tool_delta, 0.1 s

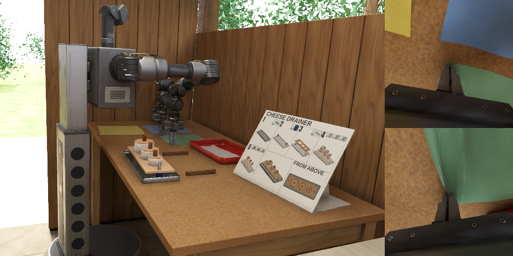R -82 445 1821, 0 100 0, 92 0 39, 2. L -159 445 2025, 0 100 0, 92 0 39, 2. Base. Camera 458, 1 19 98, 100 -6 0

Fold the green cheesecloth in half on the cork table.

R499503503499499500499 L501504503500500500499 B500500500
